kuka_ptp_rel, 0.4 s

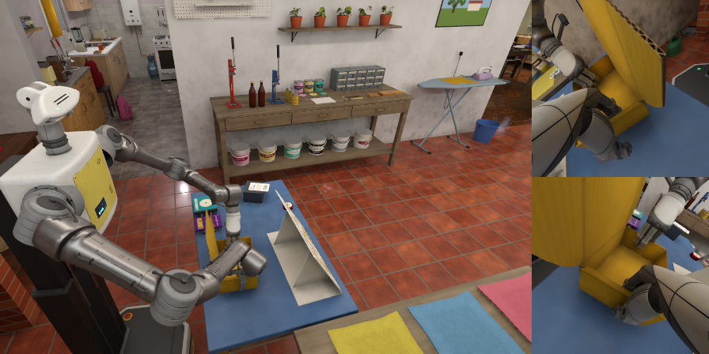R joints 59 38 -83 86 95 -51 -41, 572 -107 810, -13 -18 -98, -7 98 -17, 4, tips 18 47 134, 25 67 135, 7 67 135, -11 67 130. L joints 31 37 -47 102 65 -72 -36, 536 142 830, -4 16 -99, -3 99 16, 42, tips 14 -24 134, 26 -82 136, 7 -82 136, -11 -28 83. Torso joints 832. Base. Camera 570 -867 1821, 11 83 -54, 99 -13 0

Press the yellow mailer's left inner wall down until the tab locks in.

R: PTP_REL {A1 -0.04, A2 0.34, A3 -0.10, A4 0.67, A5 -0.32, A6 0.24, A7 0.40}
R: GRIP(7.8)
R: SET_thumb({thumb_x 1.7, thumb_y -19.6, thumb_z 7.2})
R: SET_index({index_x 2.3, index_y 15.3, index_z 4.3})
R: SET_middle({middle_x 0.2, middle_y 8.1, middle_z 2.1})
R: SET_ring({ring_x 0.0, ring_y 3.8, ring_z 0.9})
L: PTP_REL {A1 -0.56, A2 0.45, A3 1.58, A4 1.65, A5 1.99, A6 0.79, A7 -0.40}
L: GRIP(25.6)
